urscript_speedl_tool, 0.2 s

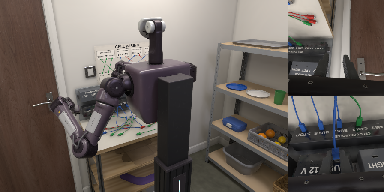R -252 578 1547, -25 86 46, -88 0 -47, 15. L -478 584 1194, -21 64 74, -96 0 -28, 31. Base. Camera 792, -1 36 93, 100 2 0

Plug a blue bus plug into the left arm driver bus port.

speedl(in_tool([-0.025, -0.002, 0.014, 0.00, 0.00, 0.00]), a=5) # right
rq_move(255) # right
speedl(in_tool([0.000, 0.000, 0.000, 0.00, 0.00, 0.00]), a=5) # left
rq_move(184) # left
set_base([0.000, 0.000, 0.00])
